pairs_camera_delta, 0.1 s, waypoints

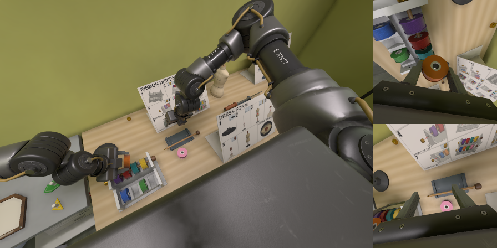R -63 -9 667, -32 32 89, 87 -29 41, 78. L -260 160 561, 21 19 96, -7 -98 21, 57. Base. Camera 739, 0 -56 -83

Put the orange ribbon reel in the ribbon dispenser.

R: position x=+20 y=-29 z=+34 rotation rx=+9.2 ry=-4.9 rz=-10.5 | L: position x=+9 y=+56 z=-20 rotation rx=-6.2 ry=+4.2 rz=-16.6 grip=-11 | base forward=+0 left=+0 turn_left=+0.0
